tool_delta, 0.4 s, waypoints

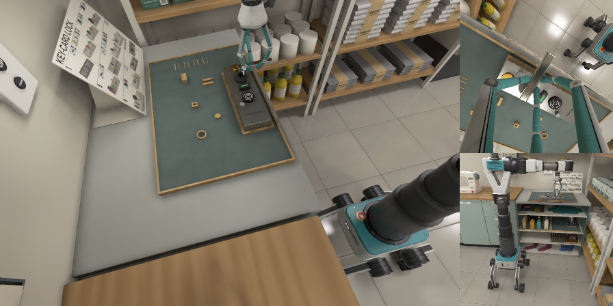R 44 503 672, 3 100 1, 25 0 -97, 21, tips 0 -21 199, 13 8 199, -13 8 199. Base. Camera 1466, -6 84 53, 100 7 0

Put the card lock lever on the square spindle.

R499500509500500500485t500508498i499496499m502495499 B500500500
